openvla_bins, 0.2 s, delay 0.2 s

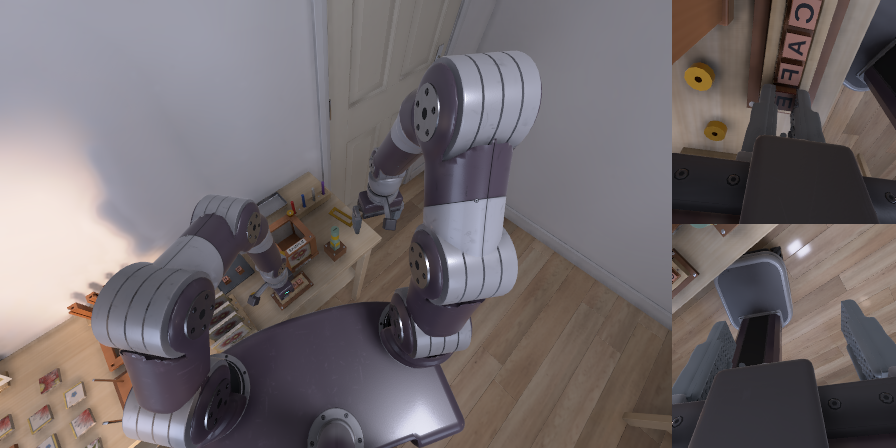R 105 -2 713, 0 54 84, 96 -23 15, 94. L -177 227 870, -4 56 83, 66 63 -40, 16. Base. Camera 902, 0 -53 -85

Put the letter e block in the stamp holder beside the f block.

128 128 128 128 128 128 255 128 129 130 128 128 128 17 128 128 128
